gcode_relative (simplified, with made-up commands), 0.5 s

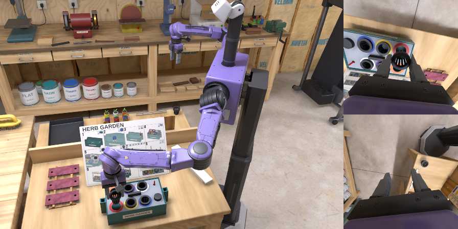R 429 -384 312, 0 0 -100, -80 60 0, 54. L 376 640 156, 0 0 -100, 85 53 0, 48. Base. Camera -50 1340 1152, 22 -78 -59, -95 -30 4

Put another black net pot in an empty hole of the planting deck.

T2 G91 G1 X1.3 Y0.2 Z-25.0 A0.0 B0.0 C0.0 S45.6
